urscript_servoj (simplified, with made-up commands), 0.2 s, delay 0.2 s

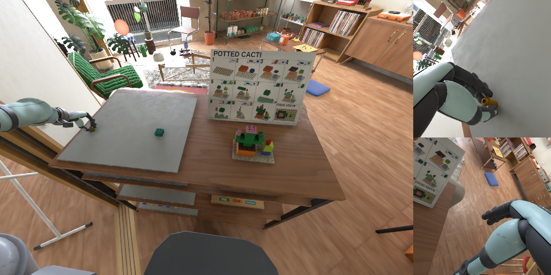R joints 112 97 -66 107 -132 124 -164, 448 -367 378, -8 3 -100, 90 -42 -8, 81, tips 13 -10 103, 18 89 104, 3 90 105. L joints 75 90 -102 67 146 -29 -23, 526 596 27, 0 0 -100, -100 -3 0, 13, tips 13 -26 105, 20 -51 105, 5 -52 105. Torso joints 230. Base. Head 7 43. Camera 147 11 499, 62 9 -78, 12 -99 -2
right: servoj([1.9538, 1.6851, -1.1530, 1.8599, -2.3104, 2.1583, -2.8691])
right: rq_move(0)
right: set_thumb([0.013, -0.010, 0.103])
right: set_index([0.018, 0.089, 0.104])
right: set_middle([0.003, 0.090, 0.105])
left: servoj([1.3133, 1.5730, -1.7816, 1.1702, 2.5407, -0.5055, -0.3996])
left: rq_move(215)
left: set_thumb([0.013, -0.026, 0.105])
left: set_index([0.020, -0.051, 0.105])
left: set_middle([0.005, -0.052, 0.105])
set_torso([0.230])
set_base([0.000, 0.000, 0.0000])
set_head([0.1218, 0.7478])

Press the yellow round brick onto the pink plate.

left: servoj([1.3330, 1.5839, -1.7876, 1.1790, 2.5263, -0.5183, -0.3789])
left: rq_move(255)
left: set_thumb([0.013, -0.031, 0.103])
left: set_index([0.020, -0.047, 0.105])
left: set_middle([0.006, -0.049, 0.105])
set_base([0.000, 0.000, 0.0001])
set_head([0.1229, 0.7476])
